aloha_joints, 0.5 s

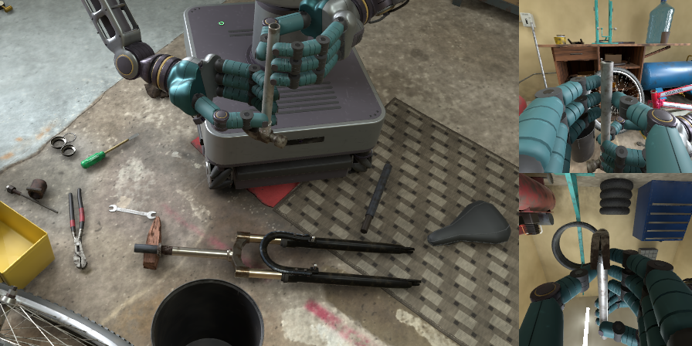R joints 97 106 37 88 12 49 108, 491 -169 537, 64 77 4, -77 64 -1, 18, tips 0 -31 232, 37 16 235, 0 16 235, -37 16 235. L joints 27 93 4 118 -72 -77 46, 495 -159 687, 56 -83 0, -83 -56 -1, 16, tips 0 25 231, 37 -19 234, 0 -19 234, -37 -20 234. Torso joints 22. Camera 1372 -420 1402, -62 18 -76, 20 98 7
[0.463, 1.624, 0.068, 2.057, -1.253, -1.347, 0.797, 0.08, 0.000, 0.025, 0.231, 0.037, -0.019, 0.234, 0.000, -0.019, 0.234, -0.037, -0.020, 0.234, 1.699, 1.851, 0.651, 1.538, 0.215, 0.858, 1.886, 0.09, 0.000, -0.031, 0.232, 0.037, 0.016, 0.235, 0.000, 0.016, 0.235, -0.037, 0.016, 0.235, 0.022]

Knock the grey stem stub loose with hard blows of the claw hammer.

[0.463, 1.621, 0.068, 2.061, -1.251, -1.347, 0.796, 0.10, 0.000, 0.027, 0.232, 0.037, -0.022, 0.235, 0.000, -0.022, 0.235, -0.037, -0.023, 0.234, 1.698, 1.851, 0.651, 1.538, 0.214, 0.858, 1.887, 0.01, 0.000, -0.011, 0.224, 0.037, 0.007, 0.231, 0.000, 0.007, 0.231, -0.037, 0.005, 0.231, 0.022]
